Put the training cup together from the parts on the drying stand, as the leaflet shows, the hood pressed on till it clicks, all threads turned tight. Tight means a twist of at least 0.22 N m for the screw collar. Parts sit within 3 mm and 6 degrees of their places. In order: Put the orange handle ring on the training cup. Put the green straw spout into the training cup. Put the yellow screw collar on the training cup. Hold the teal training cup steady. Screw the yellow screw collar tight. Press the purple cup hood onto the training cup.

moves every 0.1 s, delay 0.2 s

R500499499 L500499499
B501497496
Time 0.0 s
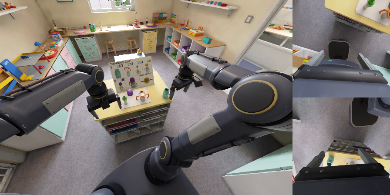C548 R550614354500600500415500447110e556537278 L453611321500600500585500553110e432538246

B504491485
L501500499 B509482471
B513473457
B516465445
B517459436
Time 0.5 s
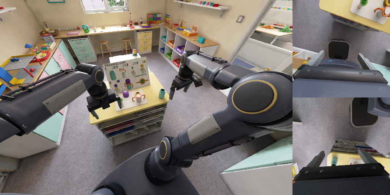C548 R550614354500600500415500447110e556537279 L453611321500600500585500553110e432538245

R501500499 B519455430
B520454427
B520453426
B518456431
B517460437
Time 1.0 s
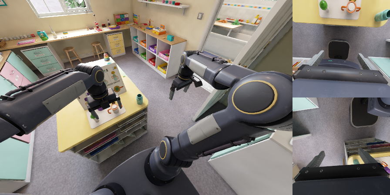C548 R550614354500600500415500447110e554537277 L453611320500600500585500553110e431538242

B514467447
B512474458
B508482471
B504492487
hold
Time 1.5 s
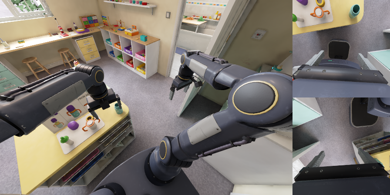C548 R550614354500600500415500447110e555537277 L453611320500600500585500553110e431538244

hold
hold
hold
hold
hold
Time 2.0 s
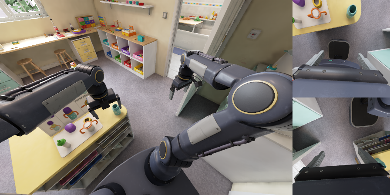C548 R550614354500600500415500447110e557537278 L453611321500600500585500553110e432538246

R495502500498502500480 L489507500500505500462
R490505501495504501500 L478515502500510500500
R483510504492507502500 L468523505500513500500
R478513506489509502500 L462527506500516500500
R474516507487511502500 L458529507501518500500
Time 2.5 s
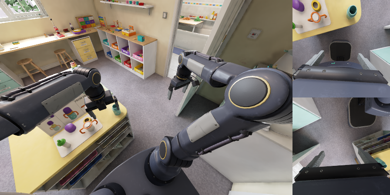C548 R547616355499600495413496451110e557537281 L447616322500600500590500544103e431538247

R471517508486513503500 L457530506501519500500
R470517508486513503500 L458529506500519500500
R470516508486512503500 L459528506500518500500
R470517508485513503500 L458529506501518500500
R470517509485513503500 L458529506501518500500
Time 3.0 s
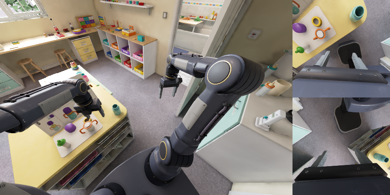C548 R533625359491595471405483473090e556541302 L425632326500600499599500512072e423542252

R469517509486513503500 L457529506500519500500
R470516509486512503500 L459529506500518500500
R470516509486512504500 L462531505501517501500
R470516509486513504500 L467531505501515501500
R470516509486513503500 L478528503500510500500
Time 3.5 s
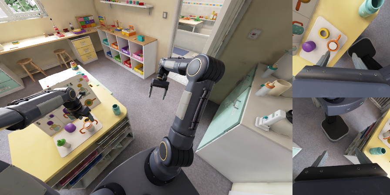C548 R517634365477583450403475502090e551551324 L403648329501600499598499479072e412551260

R470515510486513503500 L491522501
R469515510486513503500 L498512499501501501500
R470515510486513503500
R470515510486512503500 L500499499
R469516511485513504500
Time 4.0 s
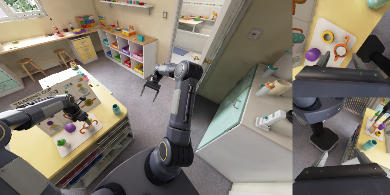C548 R500643371459566437409474532090e546565340 L395659331500600500594500467072e406558265

R468516512485513503500 L500500499
R469515512485513503500
R470514512486513503500
R469516512486514503500
R470515512486513503500
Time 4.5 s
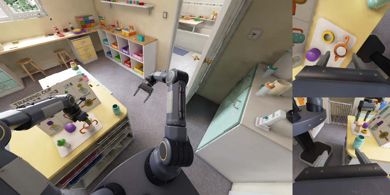C548 R484652377441545433421482558090e541582352 L395659331500600500594500467072e406557265

R469516512486513503500
R467520510487513503500
R466522505488511503500
R472522499492507502500
R481518494497504501500
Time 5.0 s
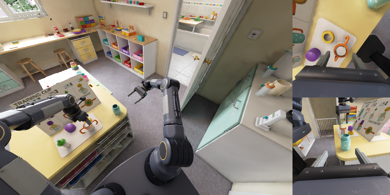C548 R467662384424525440437497578090e536600358 L395659331500600500594500467072e406557265

R490510494
hold
hold
hold
hold
hold
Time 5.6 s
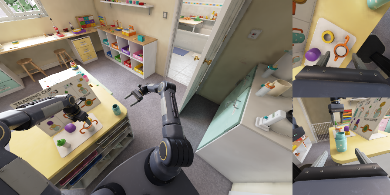C548 R460668382421521443441500581090e533608360 L395659331500600500594500467072e406557265

R501498498 L500499498
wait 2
L500499499
hold
L500501499
L500511498
L499521497500500500496
L499521498
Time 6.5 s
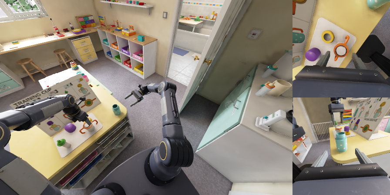C548 R460668382421521443441500581090e533607360 L395659330500600500594500467072e406557265

L500514499
L501507499
L500502498500500500497
L500500499
L500499499500500500496
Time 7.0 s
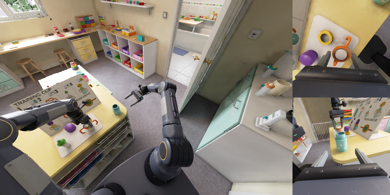C548 R460668382421521443441500581090e533607360 L395668330500600500594500467068e404561269

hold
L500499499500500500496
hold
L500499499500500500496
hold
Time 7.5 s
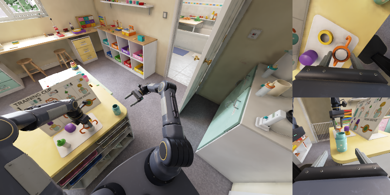C548 R460668382421521443441500581090e533607360 L395668330500600500594500467060e404561269

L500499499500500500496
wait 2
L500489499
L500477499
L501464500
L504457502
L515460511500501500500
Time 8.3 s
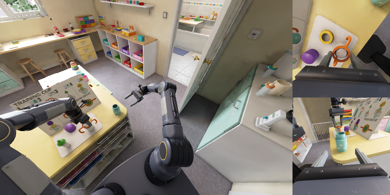C548 R460668382421521443441500581090e533607360 L395664330500600500594500467059e405559267

L526468521
L535481528500502500500
L539489532500503499500
L540493532500503500500
L541494533500503500500
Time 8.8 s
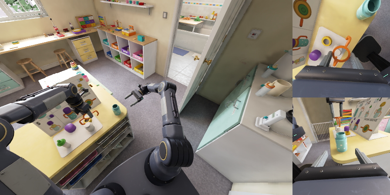C548 R460668382421521443441500581090e533607360 L405646338500600500594500465059e411555267

L541494533501502500500
L541494533501502500500
L539493531501503500500
L536494529
L527500521500502500500
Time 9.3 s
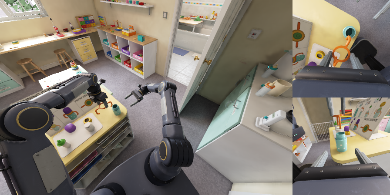C548 R460668382421521443441500581090e533607360 L426643356500600500592500461059e422562281

L516506512
L507505505
hold
hold
hold
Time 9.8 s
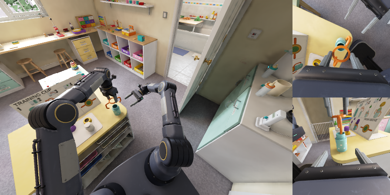C548 R460668382421521443441500581090e533607359 L439643367500600499591500458059e431569290

hold
hold
hold
L499499498
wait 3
L499509499
L498521499
L498531499
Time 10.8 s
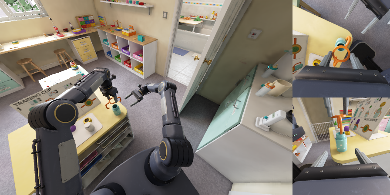C548 R460668382421521443441500581090e533607360 L439643367500600500591500458059e431569290

L499534498
L500530498
L500522498
L500518499
L499516499
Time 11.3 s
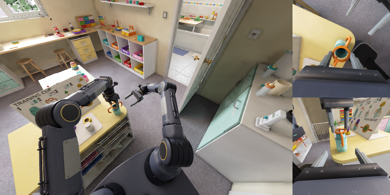C548 R460668382421521443441500581090e533607359 L438659367500600499591500458059e430574293

L499513499
L500510498
L500505498
hold
hold
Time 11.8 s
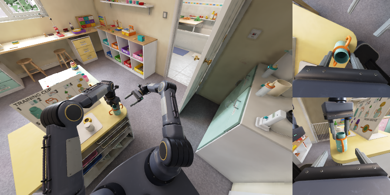C548 R460668382421521443441500581090e533607360 L438666367500600500591500458059e429577295

L500501499500500500513
hold
hold
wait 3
L500499498
hold
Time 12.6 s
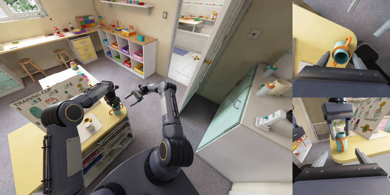C548 R460668382421521443441500581090e533607359 L438667367500600500591500458072e429577295

hold
hold
L499485499
L497472497500499500496
L488470488500495500500
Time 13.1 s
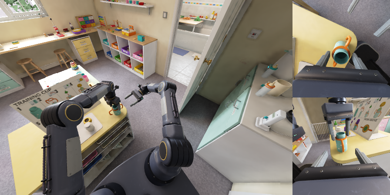C548 R460668382421521443441500581090e533607359 L438666366500600500591500458072e429577295

L477476476500491499500
L468484468500488499500
L464490464500486500496
L463493463500485500500
L462493462500485500496
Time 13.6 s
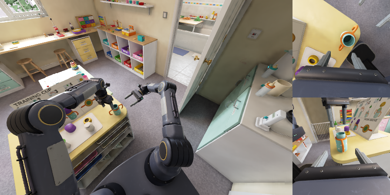C548 R460668382421521443441500581090e533607360 L428654357501600500596500471064e424566285

L462494462499485500500
L463494463499485500496
L463494464500485500500
L462493463500485500496
L463493463500486500500
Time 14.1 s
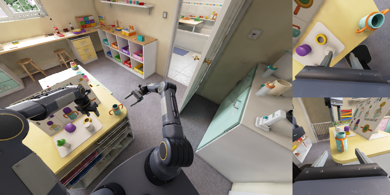C548 R460668382421521443441500581090e533607360 L408651337500600500600500499056e415555270

L462493463500486500496
L463494463499485500500
L463494463499485500496
L462494462500485500500
L463494463500485500496
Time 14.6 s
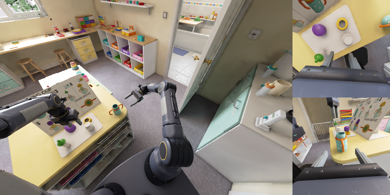C548 R460668382421521443441500581090e533607360 L388648318500600500596500526044e409549255

L465497466500486500500
L468502469500488500496
L479510479500492501500
L491515489499496501496
L498512496
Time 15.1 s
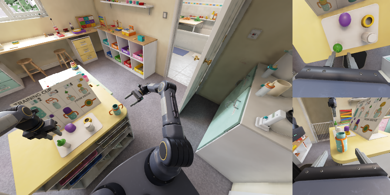C548 R460668382421521443441500581090e533607360 L369647301501600501587499549036e406547244

L499504499500500500496
hold
hold
L501499499
hold
hold
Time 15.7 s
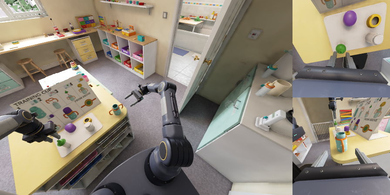C548 R460668382421521443441500581090e533607360 L368651300500600500586500551028e404548245

hold
hold
L501500500
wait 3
L500511498
L500521498500500500496
L500522498
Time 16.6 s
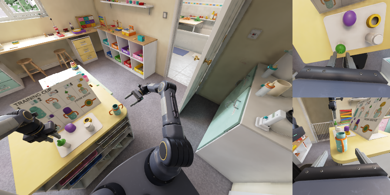C548 R460668382421521443441500581090e533607360 L368651300500600500586500551028e404548245

L500515498
L500508498
L500502499500500500496
hold
L500499499500500500496
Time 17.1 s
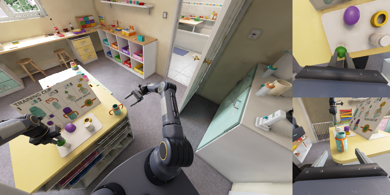C548 R460668382421521443441500581090e533607360 L368660299500600500586500551024e402551249

hold
L501499499501500500496
hold
L500499499500500500497
hold
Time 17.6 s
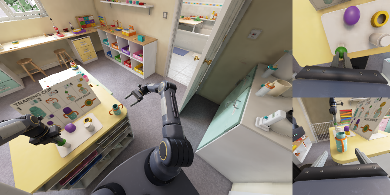C548 R460668382421521443441500581090e533607360 L368660299500600500586500551013e402551249

L500499500500500500497
L501499499500500500497
L501500499500500500497
L500500499500500500497
L500499499500500500497
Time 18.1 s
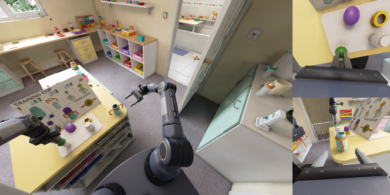C548 R460668382421521443441500581090e533607360 L368660299500600500586500551012e402551249

L500497499500500500497
L501488499500500500497
L500477499500500500497
L500463500501500500497
L501454500500500500497
L507450505500500500506
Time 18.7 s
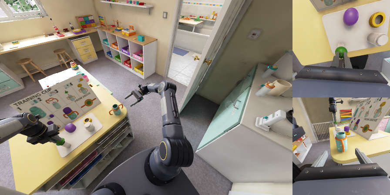C548 R460668382421521443441500581090e533607360 L368655299500600500586500551012e403550247

L515456512
L526471524
L535488533
L540498538
L541499538
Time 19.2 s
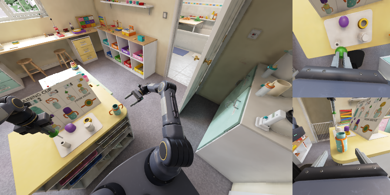C548 R460668382421521443441500581090e533607360 L374633305500600500586500551012e410544242

L541498537
L540498537
L540499537
L540499537
L541499538
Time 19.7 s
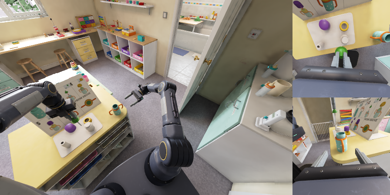C548 R460668382421521443441500581090e533607360 L395632325500600500586500551012e415546254

L540499537
L540499537
L540498537
L539499537
L540500537
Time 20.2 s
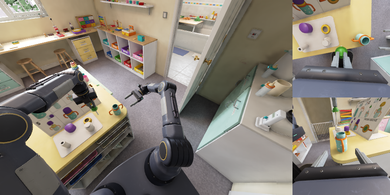C548 R460668382421521443441500581090e533607360 L417632346500600500586500551012e423552270

L536507533
L532517529
L519531517
L506539505
L499534499
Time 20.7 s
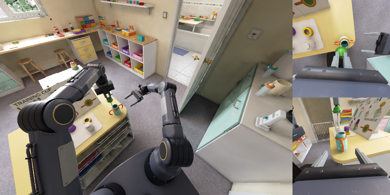C548 R460668382421521443441500581090e533607360 L437636365500600500586500551012e434565287

L499522498
L499511498
hold
hold
hold
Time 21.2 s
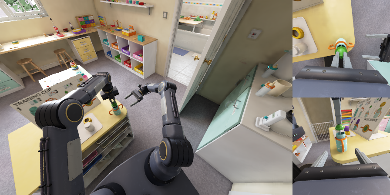C548 R460668382421521443441500581090e533607359 L438650367500600500586500551012e435569291

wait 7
L500507499
L500514500
L499515500
L499511499
hold
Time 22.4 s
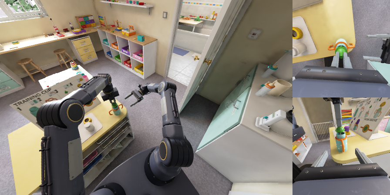C548 R460668382421521443441500581090e533607360 L438654367500600500586500551012e435571292

hold
L500501499
hold
L500501499500500500516
hold
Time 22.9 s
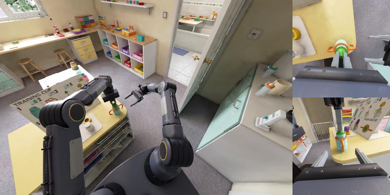C548 R460668382421521443441500581090e533607360 L438656367500600500586500551012e435572292

hold
hold
hold
hold
hold
hold
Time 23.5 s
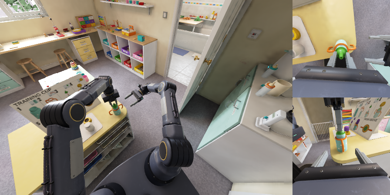C548 R460668382421521443441500581090e533607359 L438657367500600500586500551028e435572293

hold
L500485498
L497473497500499500540
L485477493500493500540
L470490487500486500540
L462501484500482500540
L461506484500482500537
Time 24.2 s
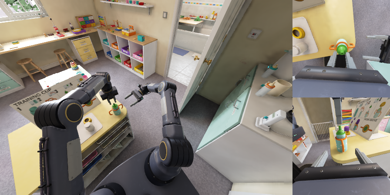C548 R460668382421521443441500581090e533607360 L436649366500600500584500554028e434569290

L461508483500482500500
L460509483500481500500
L461508483500482500500
L460509484500482500500
L460509483500481500500
